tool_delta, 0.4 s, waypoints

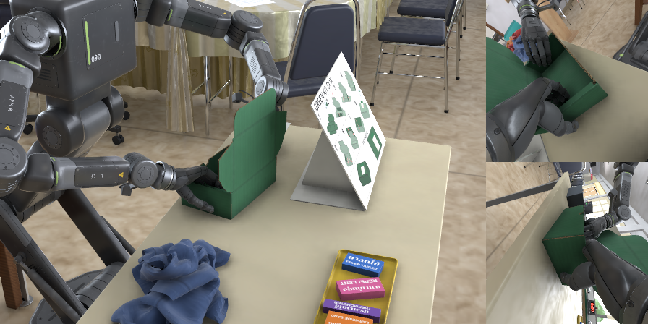R -79 845 1420, 65 75 -13, 38 -18 91, 9, tips 14 36 124, 21 59 124, 4 62 125, -13 62 121, -28 62 109. L 24 848 1597, 10 99 2, 56 -7 83, 52, tips 15 -13 124, 21 -80 125, 4 -80 125, -13 -81 122, -28 -83 109. Base. Camera 869, 0 46 89, 100 0 0

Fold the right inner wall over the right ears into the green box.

R497497500502497498496t502505499i500500500m500499500r500500500l501499499 L503502508498501501499t500500500i501499500m500500500r500500500l500500500 B500500500
